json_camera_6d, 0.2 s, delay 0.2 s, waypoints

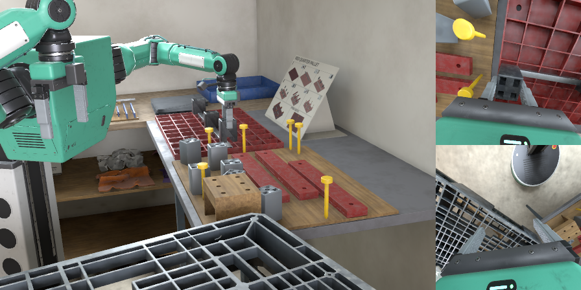R -288 -41 984, 4 95 29, 29 -29 91, 110. L 35 -77 1843, 3 96 29, -23 -28 93, 47. Base. Camera 576, -4 -95 -29
{"right": {"position": [-0.288, -0.041, 0.984], "rotation": [-0.956, -0.048, 0.288, 0.289, -0.293, 0.911], "gripper": 0.110}, "left": {"position": [0.035, -0.077, 1.843], "rotation": [-0.973, 0.097, -0.209, -0.229, -0.278, 0.933], "gripper": 0.047}, "base": [0.000, 0.000, 0.000]}

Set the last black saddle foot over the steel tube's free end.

{"right": {"position": [-0.288, -0.041, 0.984], "rotation": [-0.956, -0.047, 0.288, 0.289, -0.293, 0.911], "gripper": 0.110}, "left": {"position": [0.035, -0.075, 1.844], "rotation": [-0.975, 0.095, -0.202, -0.221, -0.275, 0.936], "gripper": 0.037}, "base": [0.000, 0.000, -0.001]}
